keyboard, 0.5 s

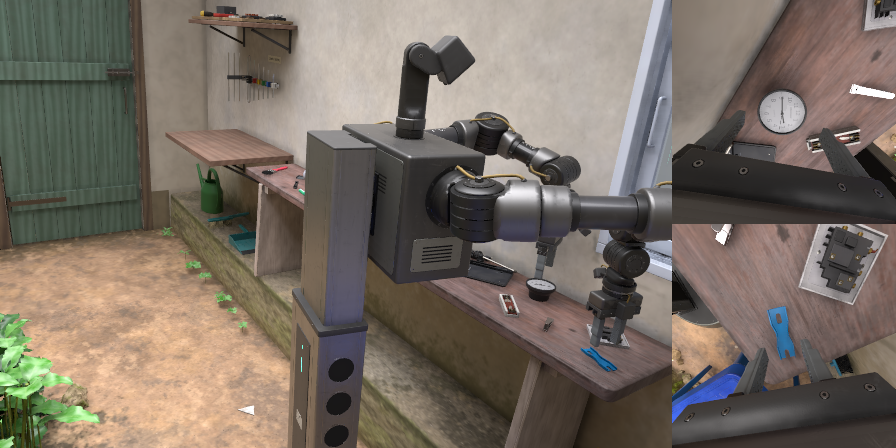R 668 648 1131, 0 100 0, 96 0 27, 46. L 634 613 1455, 0 100 0, -57 0 -82, 103. Base. Camera 1516, 2 33 94, 100 -6 0

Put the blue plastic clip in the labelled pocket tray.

R> a2 f22 w6 e1 L> f26 w2
